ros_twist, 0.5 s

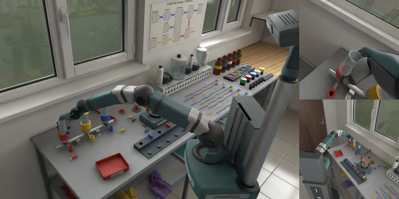R 782 -292 119, 21 20 -96, 70 -71 0, 57, tips 19 12 125, 23 83 125, 4 85 125. Base. Camera 419 814 1025, -8 -85 -53, -100 6 5

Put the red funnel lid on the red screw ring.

twist: {linear: {x: -0.001, y: 0.002, z: 0.006}, angular: {x: 0.00, y: 0.00, z: 0.00}}
gripper: {position: 0.067}
thumb: {thumb_x: -0.006, thumb_y: -0.009, thumb_z: 0.000}
index: {index_x: -0.002, index_y: 0.006, index_z: 0.000}
middle: {middle_x: 0.000, middle_y: 0.000, middle_z: 0.000}
cmd_vel: {linear: {x: 0.000, y: 0.000}, angular: {z: -0.002}}
